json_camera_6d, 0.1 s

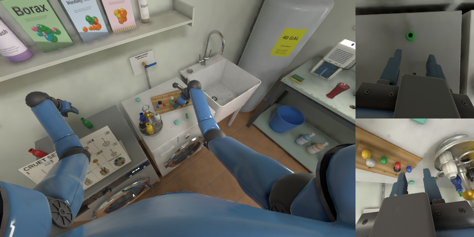R -13 -95 910, -47 35 81, -35 77 -53, 33. L -628 -33 784, -15 20 97, 93 -30 21, 48. Base. Camera 871, 0 -56 -83
{"right": {"position": [-0.013, -0.095, 0.910], "rotation": [0.812, 0.533, 0.239, -0.351, 0.772, -0.530], "gripper": 0.033}, "left": {"position": [-0.628, -0.033, 0.784], "rotation": [-0.335, -0.932, 0.141, 0.930, -0.303, 0.210], "gripper": 0.048}, "base": [0.000, 0.000, 0.000]}

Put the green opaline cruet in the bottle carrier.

{"right": {"position": [-0.014, -0.084, 0.927], "rotation": [0.812, 0.532, 0.240, -0.351, 0.773, -0.529], "gripper": 0.033}, "left": {"position": [-0.628, -0.022, 0.801], "rotation": [-0.335, -0.932, 0.139, 0.930, -0.303, 0.210], "gripper": 0.049}, "base": [0.000, 0.000, 0.000]}
